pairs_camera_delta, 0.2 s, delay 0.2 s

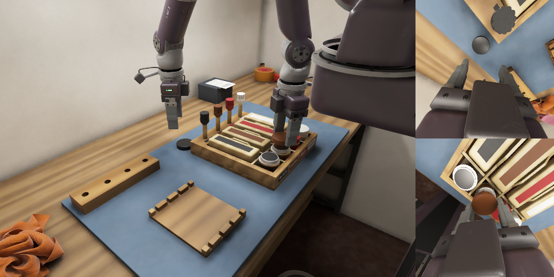R 207 -8 734, 1 86 50, -29 -48 83, 54. L -97 -59 820, 2 87 50, -5 50 -87, 71. Base. Camera 1276, -2 -87 -50

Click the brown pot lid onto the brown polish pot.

R: position x=+0 y=+2 z=+1 rotation rx=-0.1 ry=+1.5 rz=+1.4 grip=-10 | L: position x=+0 y=+0 z=+0 | base forward=+0 left=+0 turn_left=+0.0
